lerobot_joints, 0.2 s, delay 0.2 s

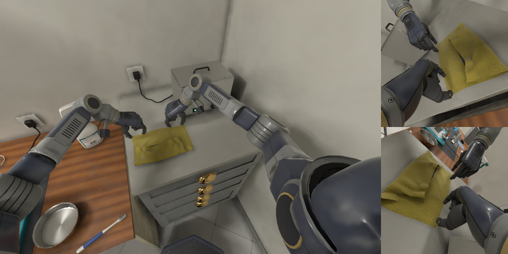R joints 27 64 -64 51 87 -74 -73, 609 -134 929, 8 -2 -100, 10 100 -1, 27, tips 15 17 124, 15 76 125, 6 43 74, -10 40 66, -21 39 59. L joints 17 68 -70 48 91 -67 -67, 611 47 928, 8 2 -100, -7 100 1, 26, tips 15 -18 125, 15 -76 126, 7 -43 74, -10 -41 65, -21 -39 60. Torso joints 636. Base. Head -20 49. Camera 109 -27 1494, 61 -22 -76, -34 -94 0
{"right_j1.pos": 27.0, "right_j2.pos": 64.3, "right_j3.pos": -63.8, "right_j4.pos": 50.6, "right_j5.pos": 86.8, "right_j6.pos": -74.4, "right_j7.pos": -73.3, "right_grip.pos": 28, "right_thumb_x.pos": 14.9, "right_thumb_y.pos": 17.3, "right_thumb_z.pos": 124.4, "right_index_x.pos": 15.2, "right_index_y.pos": 75.8, "right_index_z.pos": 125.4, "right_middle_x.pos": 6.1, "right_middle_y.pos": 43.4, "right_middle_z.pos": 73.9, "right_ring_x.pos": -9.8, "right_ring_y.pos": 40.1, "right_ring_z.pos": 66.1, "right_little_x.pos": -21.3, "right_little_y.pos": 38.8, "right_little_z.pos": 59.5, "left_j1.pos": 17.2, "left_j2.pos": 67.6, "left_j3.pos": -70.0, "left_j4.pos": 47.6, "left_j5.pos": 91.2, "left_j6.pos": -67.4, "left_j7.pos": -67.3, "left_grip.pos": 28, "left_thumb_x.pos": 15.5, "left_thumb_y.pos": -18.1, "left_thumb_z.pos": 124.7, "left_index_x.pos": 15.1, "left_index_y.pos": -75.9, "left_index_z.pos": 125.9, "left_middle_x.pos": 6.6, "left_middle_y.pos": -43.1, "left_middle_z.pos": 73.7, "left_ring_x.pos": -9.9, "left_ring_y.pos": -40.6, "left_ring_z.pos": 65.5, "left_little_x.pos": -21.5, "left_little_y.pos": -38.9, "left_little_z.pos": 59.9, "t1.pos": 636.0, "forward.pos": 0.0, "left.pos": 0.0, "turn_left.pos": 0.0, "pan.pos": -20.0, "tilt.pos": 49.0}

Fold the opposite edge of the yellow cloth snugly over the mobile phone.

{"right_j1.pos": 27.7, "right_j2.pos": 62.2, "right_j3.pos": -63.9, "right_j4.pos": 49.9, "right_j5.pos": 85.5, "right_j6.pos": -72.3, "right_j7.pos": -73.5, "right_grip.pos": 27, "right_thumb_x.pos": 14.8, "right_thumb_y.pos": 19.4, "right_thumb_z.pos": 124.4, "right_index_x.pos": 15.2, "right_index_y.pos": 73.7, "right_index_z.pos": 125.4, "right_middle_x.pos": 6.0, "right_middle_y.pos": 43.5, "right_middle_z.pos": 74.4, "right_ring_x.pos": -9.9, "right_ring_y.pos": 40.4, "right_ring_z.pos": 65.9, "right_little_x.pos": -21.0, "right_little_y.pos": 38.8, "right_little_z.pos": 59.3, "left_j1.pos": 13.4, "left_j2.pos": 67.0, "left_j3.pos": -68.7, "left_j4.pos": 40.8, "left_j5.pos": 92.2, "left_j6.pos": -67.2, "left_j7.pos": -73.0, "left_grip.pos": 26, "left_thumb_x.pos": 15.4, "left_thumb_y.pos": -20.1, "left_thumb_z.pos": 124.7, "left_index_x.pos": 15.1, "left_index_y.pos": -72.8, "left_index_z.pos": 125.9, "left_middle_x.pos": 6.6, "left_middle_y.pos": -43.1, "left_middle_z.pos": 73.8, "left_ring_x.pos": -9.9, "left_ring_y.pos": -40.6, "left_ring_z.pos": 65.6, "left_little_x.pos": -21.2, "left_little_y.pos": -39.0, "left_little_z.pos": 59.9, "t1.pos": 636.1, "forward.pos": 0.0, "left.pos": 0.0, "turn_left.pos": 0.0, "pan.pos": -20.0, "tilt.pos": 49.0}
